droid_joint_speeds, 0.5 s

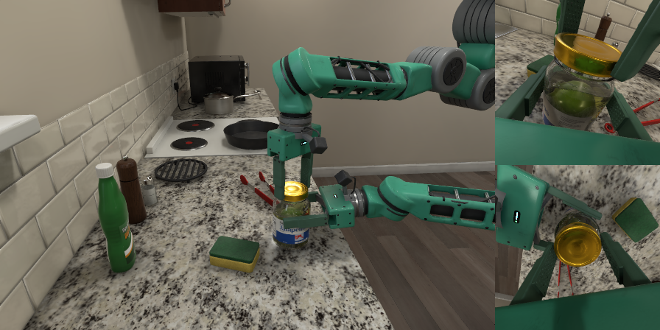R joints -1 3 93 1 42 -121 117, 543 -223 134, 0 0 -100, 96 27 0, 70. L joints -48 17 -1 71 94 27 75, 556 -230 78, 91 -41 -13, -41 -91 0, 83. Torso joints 476. Base. Camera 875 304 459, -36 -84 -40, -92 40 -2

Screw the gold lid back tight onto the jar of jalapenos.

[0.00, 0.00, 0.01, 0.00, 0.03, -0.01, -0.05, 0.48, 0.00, 0.00, 0.00, 0.00, 0.00, 0.00, 0.00, 0.37, 0.000, 0.000, 0.000, 0.000]
